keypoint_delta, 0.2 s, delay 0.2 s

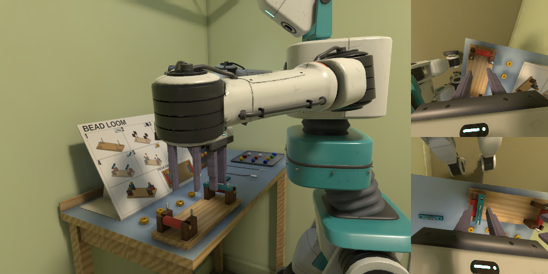R 27 286 764, 0 100 0, -53 0 -85, 40. L -56 237 629, 0 100 0, -98 0 20, 43. Base. Camera 358, -1 18 98, 100 4 0

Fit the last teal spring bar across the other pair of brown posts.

R499490501503500503498500496 L500500500 B500500500
